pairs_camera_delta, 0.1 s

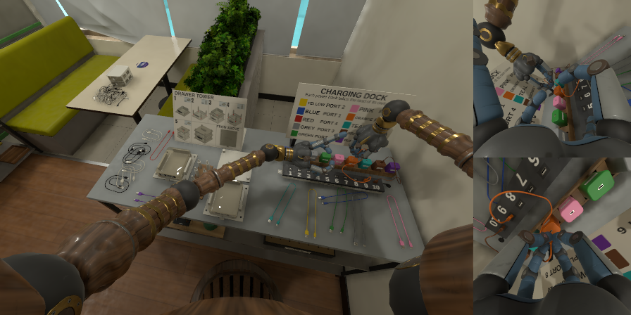R 612 -22 946, 3 55 83, 20 -82 54, 1, tips 0 -11 178, 10 2 178, -2 9 179, -15 -3 179. L 425 -1 830, 100 7 -6, -9 81 -58, 40, tips 0 29 163, 146 0 157, 0 -30 163, -146 0 158. Base. Head 0 54. Camera 883, 0 -58 -81

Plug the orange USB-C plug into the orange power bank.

R: position x=+1 y=+3 z=+3 rotation rx=+2.9 ry=-1.6 rz=-0.4 grip=-1 thumb thumb_x=+0 thumb_y=+6 thumb_z=-3 index index_x=-9 index_y=-2 index_z=-5 middle middle_x=+3 middle_y=-12 middle_z=-7 ring ring_x=+10 ring_y=+3 ring_z=-5 | L: position x=+0 y=+0 z=+0 grip=+1 thumb thumb_x=+0 thumb_y=+0 thumb_z=+0 index index_x=+0 index_y=+0 index_z=+0 middle middle_x=+0 middle_y=+0 middle_z=-1 ring ring_x=+0 ring_y=+0 ring_z=+0 | base forward=+0 left=+0 turn_left=+0.0 | head pan=+0.0 tilt=+0.1
